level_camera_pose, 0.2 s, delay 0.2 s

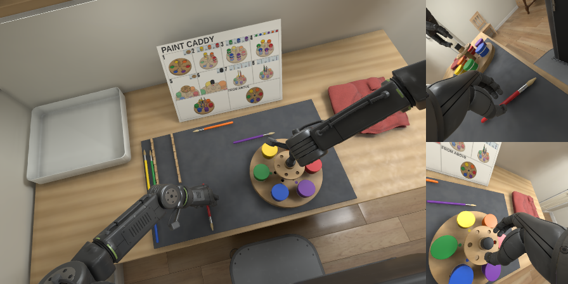R 170 730 258, -13 96 -23, 50 26 83, 42, tips 12 12 104, 20 67 105, 6 67 105, -8 34 56, -18 33 50. L -101 855 147, 0 100 0, -98 0 -21, 19, tips 13 -23 104, 20 -55 105, 5 -55 105, -8 -34 55, -18 -33 50. Base. Camera 894, -8 91 40, 100 9 0
R543682314487596477550526583042t500500500i500500500m500500500r500500500l500500500 L475714287500600500402500479019t500500500i500500500m500500500r500500500l500500500 B500500500

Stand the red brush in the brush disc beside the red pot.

R543683314487596477550526583042m500501500l500500499 L475718287499600500402499478020t500501500
